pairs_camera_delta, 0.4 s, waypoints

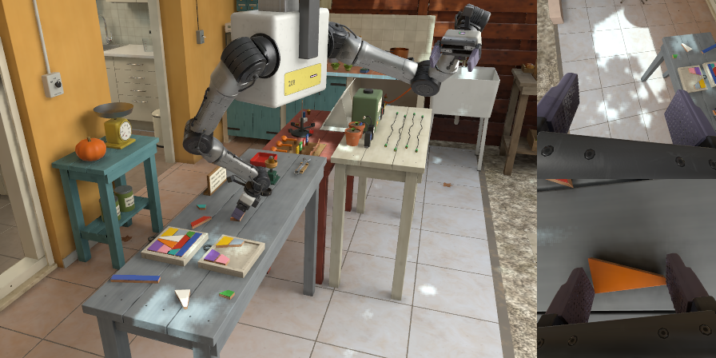R -116 128 1911, -48 74 47, 23 -41 88, 78. L 513 -328 1321, -50 80 -35, -78 -24 57, 94. Base. Camera 1801, -1 -91 -42

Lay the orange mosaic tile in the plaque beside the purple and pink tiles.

R: position x=-4 y=-32 z=-38 rotation rx=+0.0 ry=-5.2 rz=-2.5 grip=-10 | base forward=+0 left=+0 turn_left=+0.0
